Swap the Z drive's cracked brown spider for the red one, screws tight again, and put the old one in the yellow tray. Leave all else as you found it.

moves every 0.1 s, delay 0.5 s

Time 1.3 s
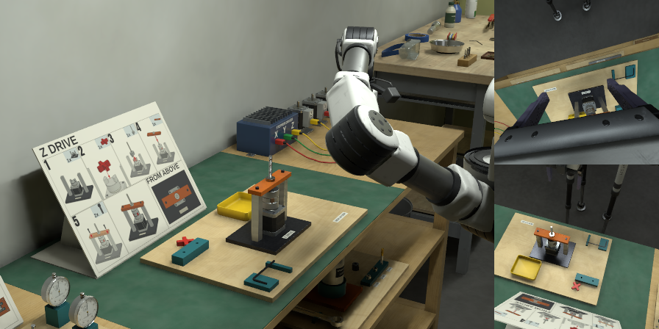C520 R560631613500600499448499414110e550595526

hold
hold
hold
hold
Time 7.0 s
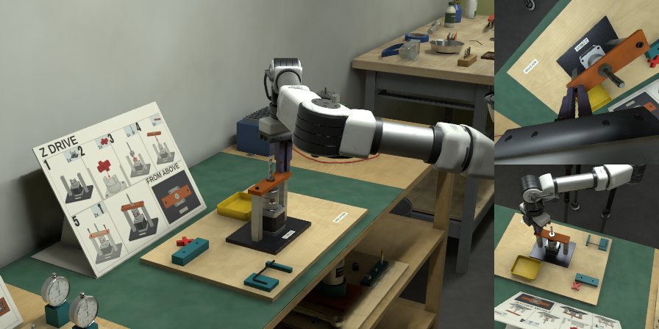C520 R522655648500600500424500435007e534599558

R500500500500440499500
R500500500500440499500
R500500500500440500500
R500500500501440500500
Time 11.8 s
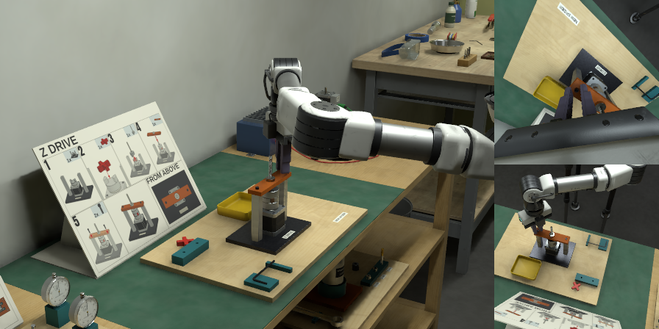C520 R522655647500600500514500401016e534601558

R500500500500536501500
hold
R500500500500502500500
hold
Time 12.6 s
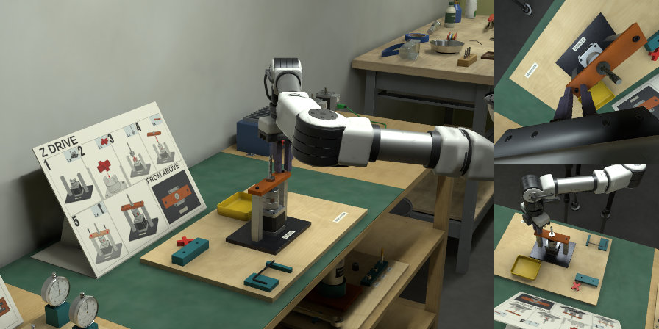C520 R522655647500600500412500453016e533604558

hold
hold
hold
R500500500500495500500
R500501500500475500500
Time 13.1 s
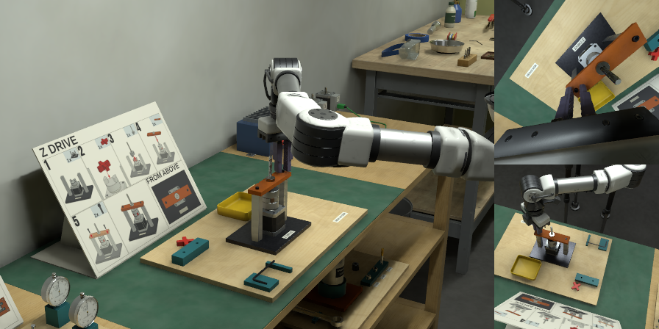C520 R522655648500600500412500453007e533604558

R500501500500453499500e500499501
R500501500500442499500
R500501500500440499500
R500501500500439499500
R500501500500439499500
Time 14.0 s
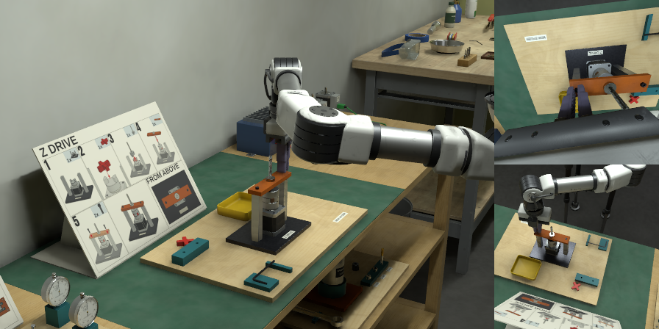C520 R522655648500600500495500400007e534602558

R500501499500440499500
R500501500500440499500
R500501500500439499500
R500501499500439500500
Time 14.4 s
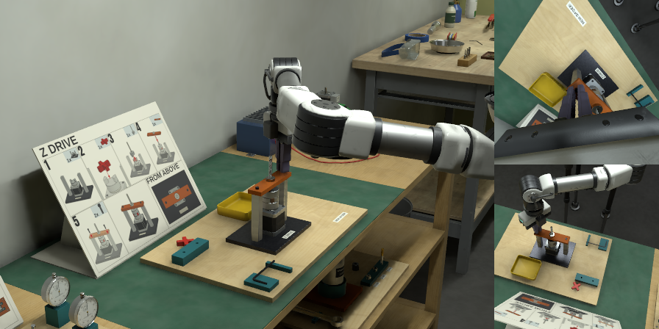C520 R522655648500600499575500433007e534599558

R500502499500440500500
R500502499500440499500
R500502500500439499500
R500502500500439499500
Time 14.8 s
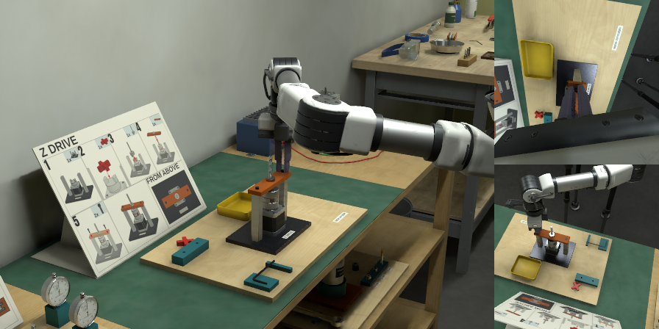C520 R522655648500600500599500517007e534596558

R500502500500439499500
R501502500500440499500
R501502500500440499500
R501502500500440499500
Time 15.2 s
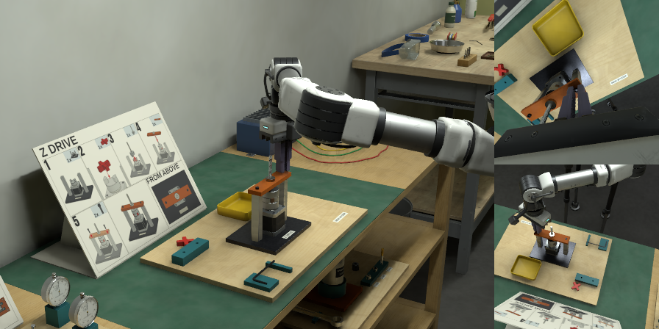C520 R522655648500600500558500581007e535592558

R501502500500439499500
R501502500500443499510
R501502500499464500509
R501502500499487500500
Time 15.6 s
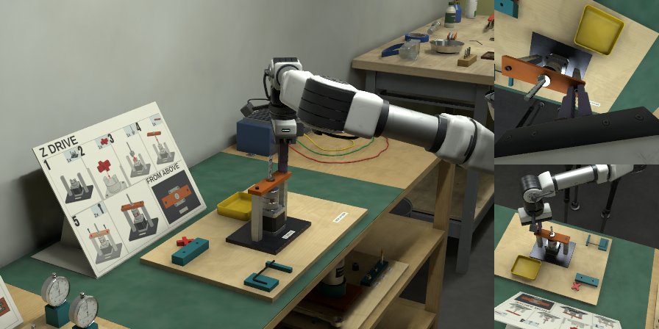C520 R522655648500600500473500596007e537587559

hold
hold
hold
R500500500500505500500
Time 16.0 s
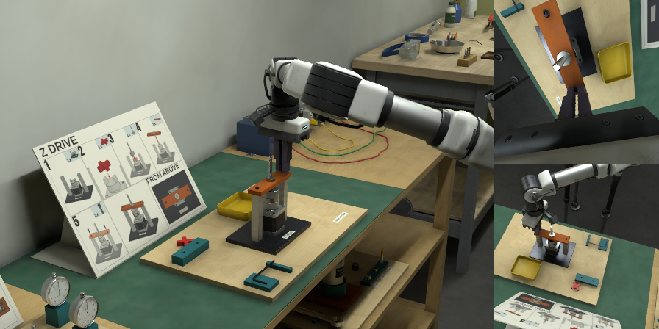C520 R522655648500600501410499545007e538581560

R499500500500525500500
R499500500500547500500
R500500500500558500500
R501500500500561500500
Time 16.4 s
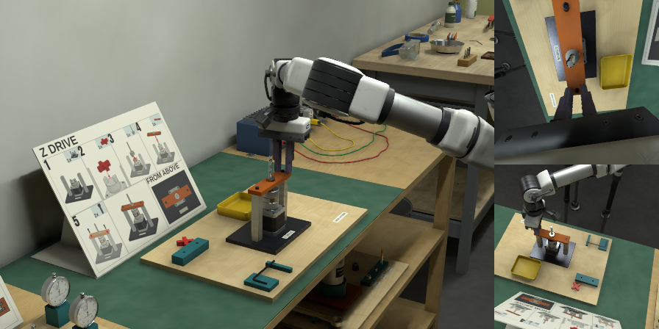C520 R522655648500600500409500540016e538581560

R500500500500561501500
R500500500500561501500
R500500500500561501500e496516499
R500500500500561500500
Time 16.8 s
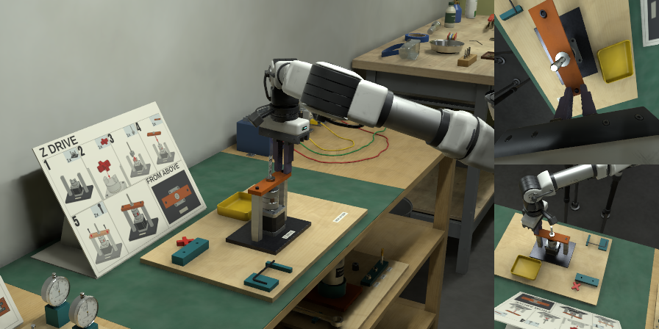C520 R522655648500600500436500577016e537585559

R500500500500560500500
R500500500500560501500
R500500500500561501500
R500500500500561500500
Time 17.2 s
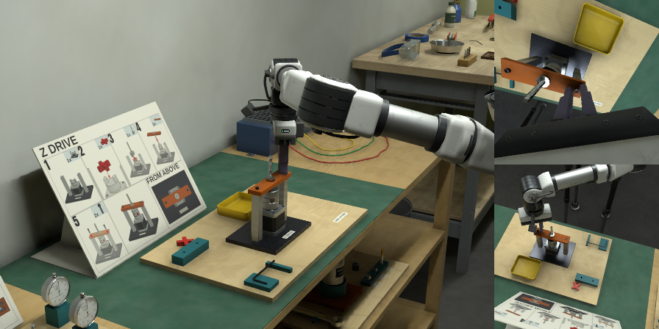C520 R522655647500600500521500598016e536591558

R499500500500561500500
R500500500500561501500
R500500500500560501500
R500500500500560500500
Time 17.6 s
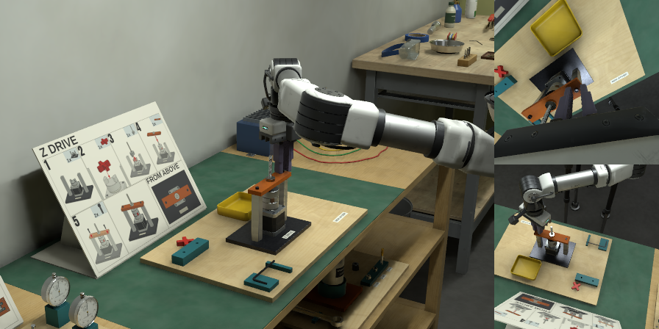C520 R522655648500600500594500535016e535596558

R500500500500561500500
R500500500500561501500
R500500500500561501500
R500501500499561501500
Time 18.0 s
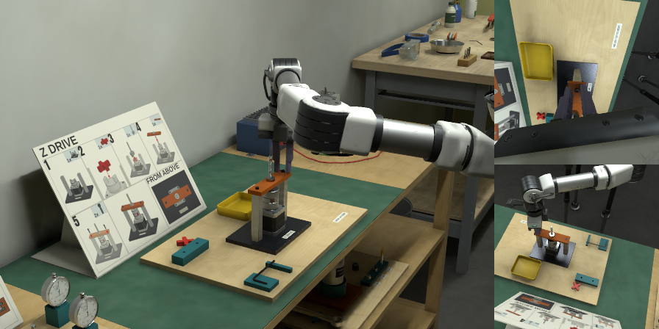C520 R522655647500600500591500458016e534599558

R500501501499560501500
R500500501500560501500
R500499500500561500500
R500500499500557500500
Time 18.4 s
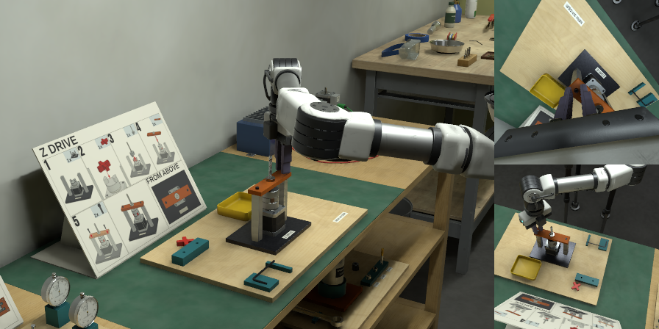C520 R522655647500600500524500403016e534602558

R500500500500536500500
hold
R500500500500502501500
hold
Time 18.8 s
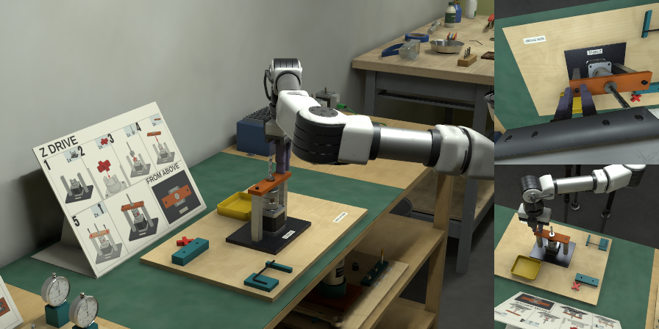C520 R522655648500600500431500428016e533604558

hold
R500500500500500500484
hold
hold
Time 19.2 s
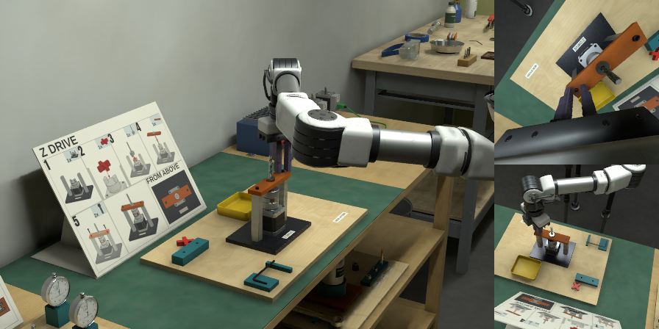C520 R522655648500600500412500453016e533604558

hold
hold
hold
R500500500500496500500
R500500500500475499500
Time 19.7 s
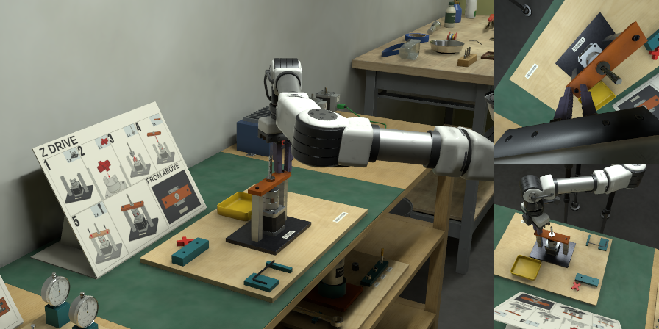C520 R522655648499600500411500454007e533604558

R500500500500452499500
R500500500500441499500e500499501
R500500500500440500500
R500500500500440499500
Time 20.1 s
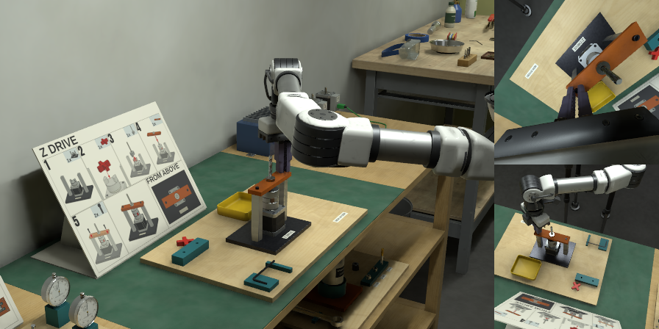C520 R522655648500600500412500452007e533604558

R500500500500439499500
R500500500500439500500
R500500500500440500500
R500500500500440499500
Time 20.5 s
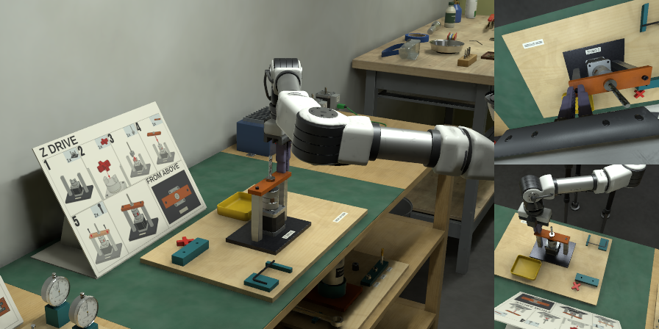C520 R522655648500600500472500404007e533603558

R500500499500439499500
R500500499500439499500
R500500499500439500500
R500500499500439500500
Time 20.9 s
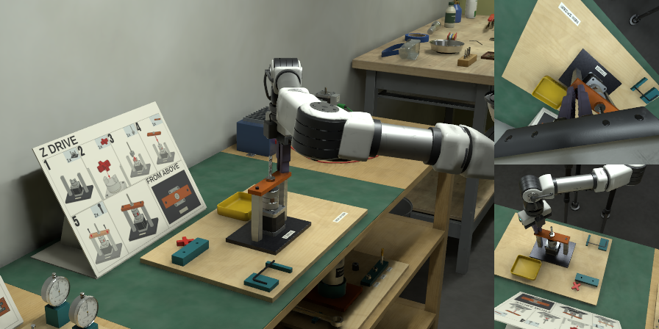C520 R522655648500600500566500425007e534600558

R500500499500439499500
R500500499500440499500
R500500499500440499500
R501500499500439499500e502492500
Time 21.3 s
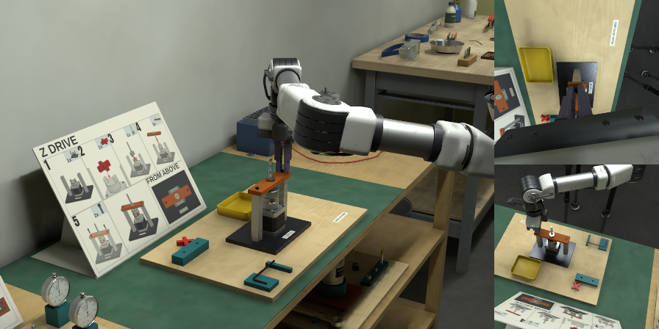C520 R522655648500600500600500494007e534597558

R501500500500439499500
R501500500500439499500
R501501500500440499500
R501501500500440499500
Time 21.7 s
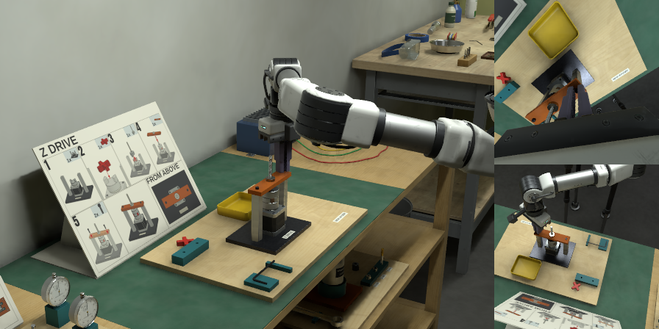C520 R522655648500600500559500581007e535593558

R501501500500439499500
R501501500500439499500
R501501500500444499510e503491503
R501501500500465499509
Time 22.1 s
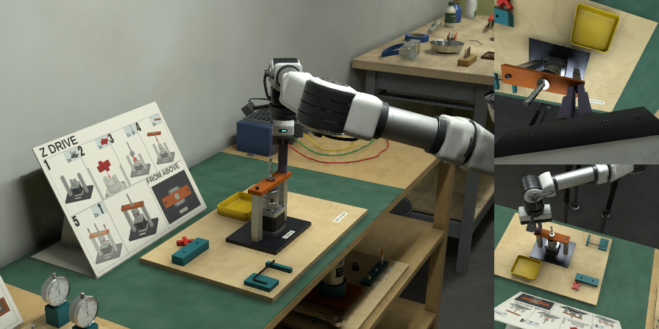C520 R522655648500600501484499599007e536588558

R500501500500487499500
hold
R500499500500504500500
R500499500500525500500
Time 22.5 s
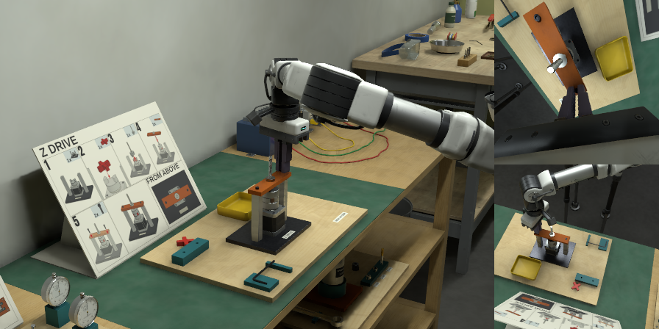C520 R522655648499600500414499551007e538583559

R500500500500547500500
R500500500500558501500
R500500500500561501500
R500500500500561501500
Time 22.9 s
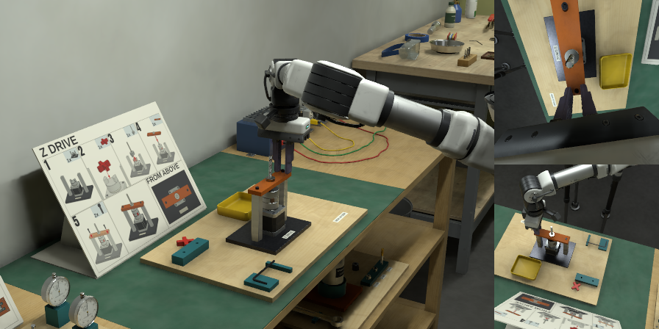C520 R522655648500600500410500543016e538583559

R500500500500561501500
R500500500500561501500
R500500500499561500500
R499500500500560501500
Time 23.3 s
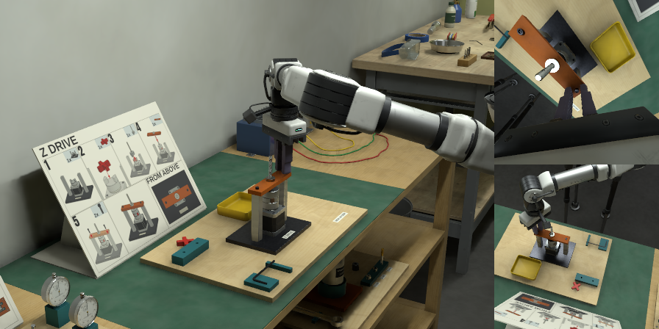C520 R522655648500600500477500597016e537587558

R500501500500560501500
R500500500500561501500
R500500500500561500500
R500500500500561500500
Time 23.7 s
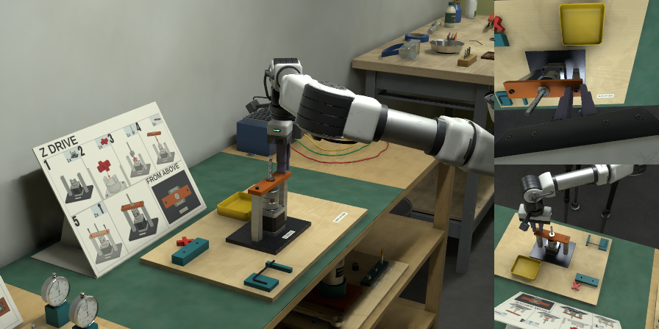C520 R522655648500600500561500579016e535592558

R500500500500561501500
R500500500500560501500
R500500500499560501500
R500500500500561500500
